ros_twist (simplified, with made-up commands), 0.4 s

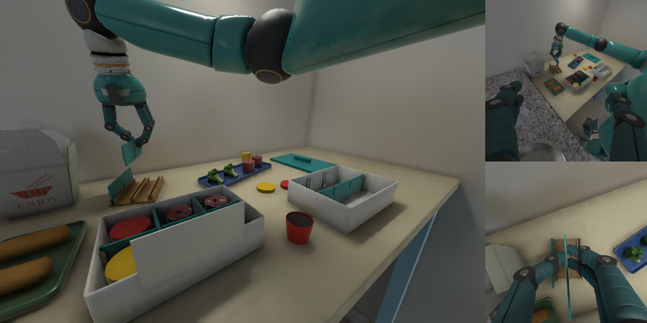R 642 -177 129, 27 -15 -95, -51 -86 -1, 0, tips 0 -7 145, 12 7 146, -12 7 146. L 274 269 389, 44 -78 -44, -84 -53 9, 126, tips 0 75 145, 12 -74 147, -12 -74 147. Base. Head -46 17. Camera 173 -67 199, 67 -69 -30, -72 -70 0

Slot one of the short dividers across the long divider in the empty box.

right_twist: {linear: {x: 0.000, y: 0.000, z: 0.000}, angular: {x: 0.00, y: 0.00, z: 0.00}}
right_gripper: {position: 0.000}
right_thumb: {thumb_x: 0.000, thumb_y: 0.000, thumb_z: 0.000}
right_index: {index_x: 0.000, index_y: 0.000, index_z: 0.000}
right_middle: {middle_x: 0.000, middle_y: 0.000, middle_z: 0.000}
left_twist: {linear: {x: 0.000, y: 0.000, z: 0.000}, angular: {x: 0.00, y: 0.00, z: 0.00}}
left_gripper: {position: 0.126}
left_thumb: {thumb_x: 0.000, thumb_y: 0.000, thumb_z: 0.000}
left_index: {index_x: 0.000, index_y: 0.000, index_z: 0.000}
left_middle: {middle_x: 0.000, middle_y: 0.000, middle_z: 0.000}
cmd_vel: {linear: {x: -0.008, y: -0.017}, angular: {z: -0.099}}
head: {pan: 0.00, tilt: 0.00}
